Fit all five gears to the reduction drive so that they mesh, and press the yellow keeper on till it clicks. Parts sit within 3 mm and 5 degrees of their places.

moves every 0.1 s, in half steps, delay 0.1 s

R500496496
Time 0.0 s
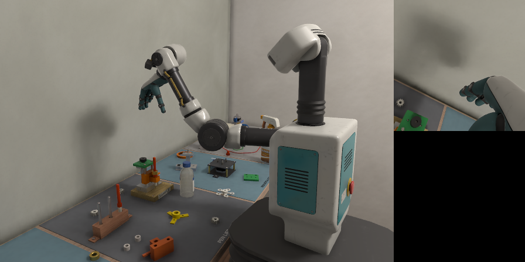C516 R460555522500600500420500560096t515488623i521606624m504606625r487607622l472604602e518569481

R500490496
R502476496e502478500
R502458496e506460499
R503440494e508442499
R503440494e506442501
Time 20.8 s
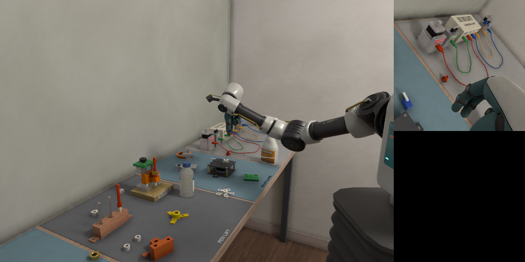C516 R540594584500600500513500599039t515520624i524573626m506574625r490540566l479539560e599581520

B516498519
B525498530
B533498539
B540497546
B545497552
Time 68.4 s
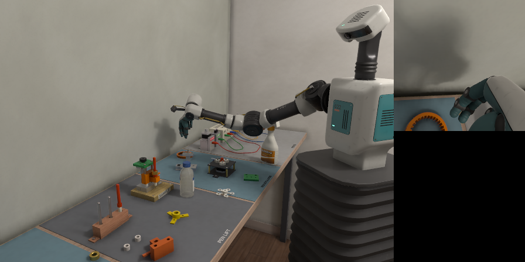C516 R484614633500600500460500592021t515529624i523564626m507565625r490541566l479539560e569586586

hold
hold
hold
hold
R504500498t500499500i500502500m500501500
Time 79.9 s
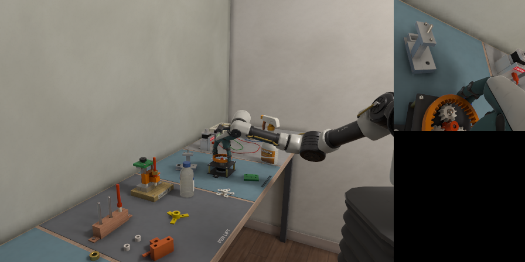C516 R532624577500600500442500581087t515497624i524599626m507598625r490542556l478541551e617592519

R502516498
R502514498
R500508496
hold
R502496498
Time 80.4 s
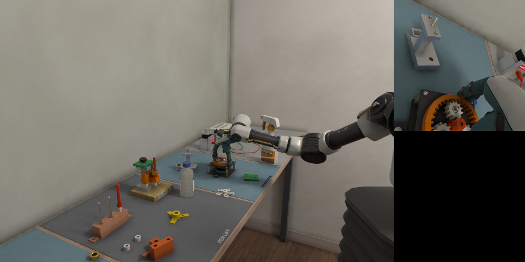C516 R532628577500600501441499581087t515497624i524599626m507598625r490542556l478541551e617594518

hold
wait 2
Rt499510501i500497501m500491501r500501500
Rt500503500i500499500m500497500
Rt500499500i500501500m500501500r500499500
Rt500497500i500503499m500503499r500499500
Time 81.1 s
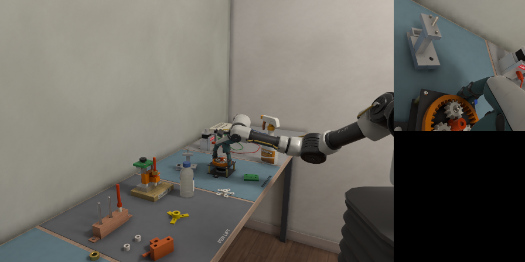C516 R532628577500600501441499581088t515496624i524599626m507598625r490543556l478541551e617594517

Rt500496500i500504499m500505500
Rt500492499i500503499m500508500r500500503l500500503
Rt500494499i500505498m500505500r500499503l500499503
Ri500503499r500499507l501498506
Rl500499504
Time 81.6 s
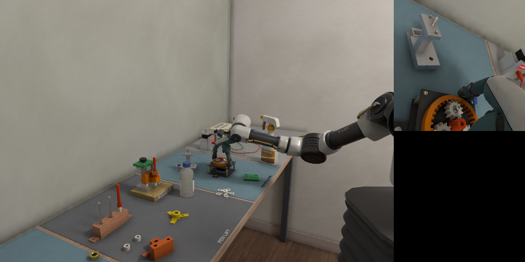C516 R532628577500600501441499581096t515488623i524603625m507606625r490541559l478541554e617594517

Rl500500503
R502492496r500500502l500500502
R502468496r500500502
R502444498r500500502
R502448498l501500501
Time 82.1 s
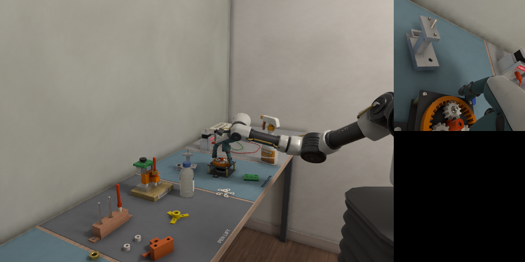C516 R532625577500600501441499581096t515487623i524606624m507606625r490540565l478539558e617593518

hold
hold
hold
R500462496t500506501i500495501m500493500
R497426490500498500500t500512501i500488501m500487500
R490398477t501513501i500487500m500487500
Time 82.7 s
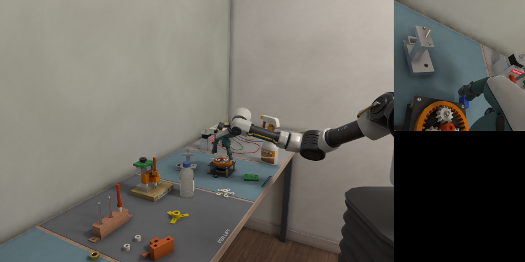C516 R532619577500600500441500581096t514488623i524604625m507605625r490541566l479539559e617591520

R484398458500496500500t501511501i500489500m500487501
R474414433500496500500i500489500m500488501
R463438413500496500500i500487500m500488500
R455466398498496500500t500503498i500489500m500488500
R451486393500496498500t500508499m500495499
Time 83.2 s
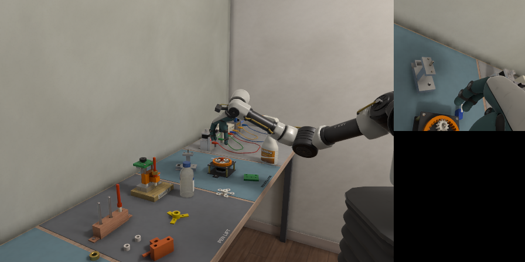C516 R527599565499600501439499579064t515504625i524583625m507583626r490541566l479539559e608588517

R451496391500496498500t500511500i500495500m500495500
R453498392500496500500t500512500i500496500m500496500
R453496392500496500500t500501500i500498500m500498500
R453496392500496500500t500505499i500495499m500496499r500500499l500500499
R453496392t500504500i500499500m500499500r500499500l500500501
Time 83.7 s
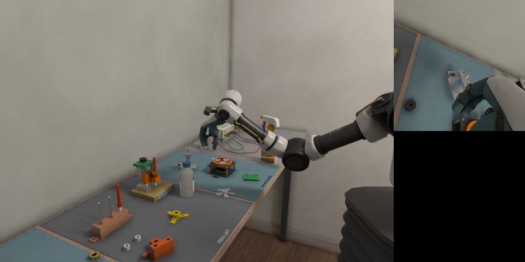C516 R514597540500600501437499577043t515516624i524574625m506574625r490541566l479539559e593594498

R453496392500496500500
R453498392500496500500i500499500m500499500l500500501
R451498389500496500500i500501500m500501500
R453498392500496500500r500501500
R453496392500496500500m500501500
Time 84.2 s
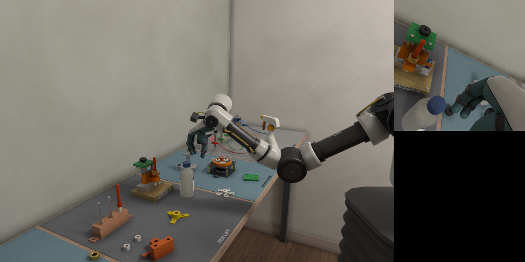C516 R501597511500600501434499575038t516520624i524572625m506573625r490540566l478539560e580593471

R453498394500496500500
R453504394500496500500
R458524402500496500500
R463550413
R472580431498496500500
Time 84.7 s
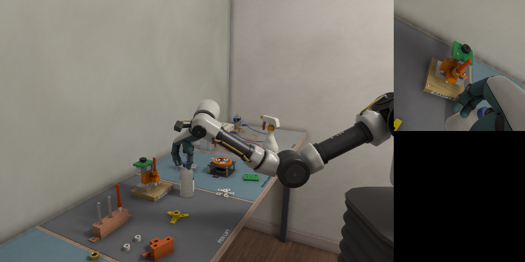C516 R490599488500600501432500573039t516520625i524573625m506573625r490540566l478539560e576589456

R482596452
R490602471500496502500
R495600484
R499586490500496502500
R501564494
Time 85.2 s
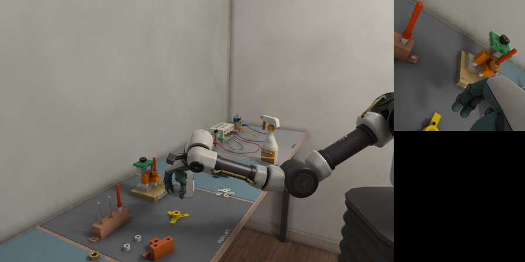C516 R485622477500600501430500571039t516520625i524573625m506573625r490540566l478539560e580595449

R502536498
hold
hold
hold
hold
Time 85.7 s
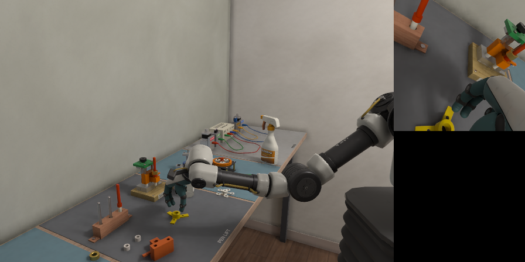C516 R485632476500600500429500570039t515520625i524573625m506573625r490540566l478539560e581597450

R500512498
R500530498
R502536498
R502528498
R502514498
hold
